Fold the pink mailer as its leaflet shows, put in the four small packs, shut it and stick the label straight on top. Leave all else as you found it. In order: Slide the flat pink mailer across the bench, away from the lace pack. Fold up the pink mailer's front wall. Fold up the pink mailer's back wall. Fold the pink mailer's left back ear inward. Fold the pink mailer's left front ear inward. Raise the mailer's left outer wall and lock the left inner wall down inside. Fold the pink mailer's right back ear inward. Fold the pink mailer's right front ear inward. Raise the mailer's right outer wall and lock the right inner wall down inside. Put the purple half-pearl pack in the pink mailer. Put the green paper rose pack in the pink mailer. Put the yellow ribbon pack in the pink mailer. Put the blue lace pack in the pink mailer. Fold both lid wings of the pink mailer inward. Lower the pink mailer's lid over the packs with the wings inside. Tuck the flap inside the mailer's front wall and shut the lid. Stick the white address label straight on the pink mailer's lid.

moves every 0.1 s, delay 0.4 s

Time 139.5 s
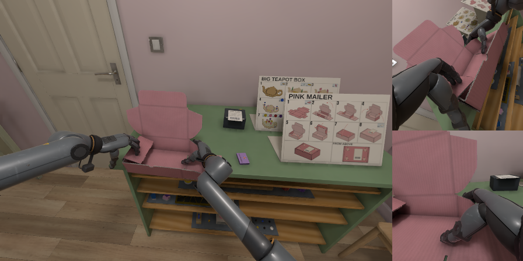C535 R491625384434565538528473592078t526499624i528595624m506593625r484588621e561624269 L434615367513594530431530434083t507529612i525433624m506426624r485426620e376557259

L498505502498499501500
R502511502503500498500e502501497 L499503504498494504500
R501510502505499499500e505501496 L500501507499488508500
R501510502506498500500e506501496 L500499510501484509500
R501509502507498500500e505501495 L500497512501483509500m500499500
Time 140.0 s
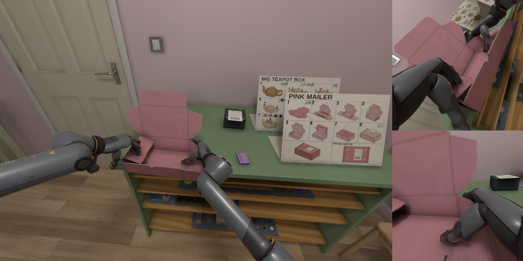C535 R491625384434565538528473592078t526499624i528595624m506593625r484588621e561624269 L435615367510594531433530432083t507529612i525433624m506427624r485426620e376556259

R501509501507498499500e501503494 L499497511499484503500m500499500
R501509501507497499500 L498499510497486495500
R501509502506498499500 L497500510496488489500
L497501509495488486500
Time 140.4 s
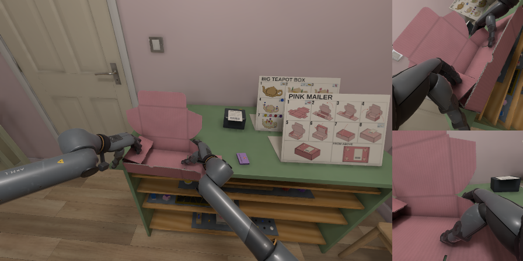C535 R491625384432561540527470591079t527499624i528595624m506593625r484588621e564624268 L435614369497595532442524422083t507529612i525433624m506427624r485428620e376560260

L498502508496489485500
L498503507498490485500
L499504506499491484500m500499501
L501505505500491483500t502499501e499508495
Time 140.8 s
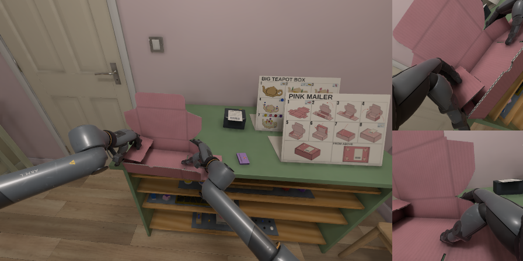C535 R491624384429556542524463590078t527500624i528595624m506593625r484588621e565624267 L434612373495596527461523411083t507529612i525433624m506427624r485428620e378564263

L503506504502492487500t503498502e500510496
R501510503 L505507503504495493500r500499500e501517495
L507508503506496496500t501497502e503523496
L506509503506495497500
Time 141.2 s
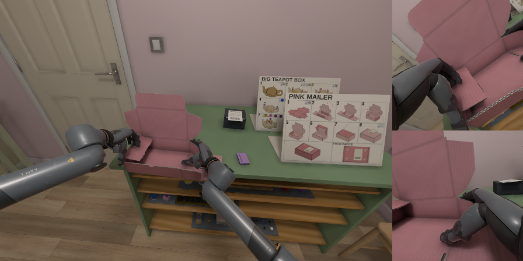C535 R491624384429556543525463590077t527500624i528595624m506593625r484588621e565624267 L434612375513596524482527405083t504529612i525433624m506427623r485428620e378567263

L504508502504497497500t500501499
L503508502501499498500t501500500
L502507502
Lt501499501
